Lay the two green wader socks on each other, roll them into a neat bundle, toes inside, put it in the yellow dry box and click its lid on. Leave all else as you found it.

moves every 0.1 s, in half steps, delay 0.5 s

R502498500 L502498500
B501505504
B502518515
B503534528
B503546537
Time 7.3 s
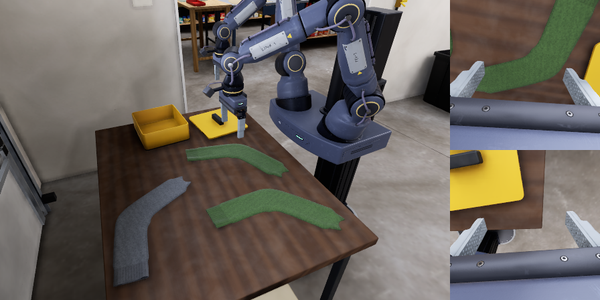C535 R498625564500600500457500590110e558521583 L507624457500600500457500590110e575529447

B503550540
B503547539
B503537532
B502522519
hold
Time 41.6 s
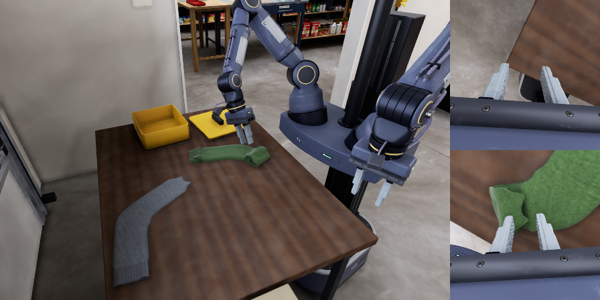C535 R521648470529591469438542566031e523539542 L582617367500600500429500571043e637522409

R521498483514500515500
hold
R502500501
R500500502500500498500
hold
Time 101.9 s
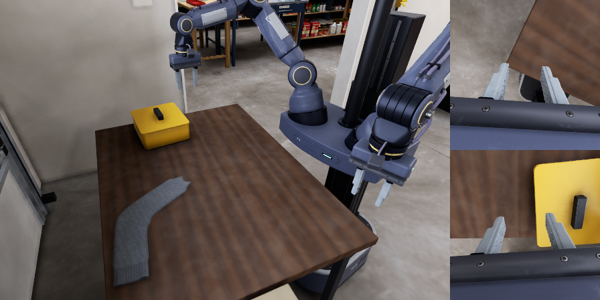C535 R463609513500600500411500455056e529539554 L582617367500600500429500571043e637522409

done
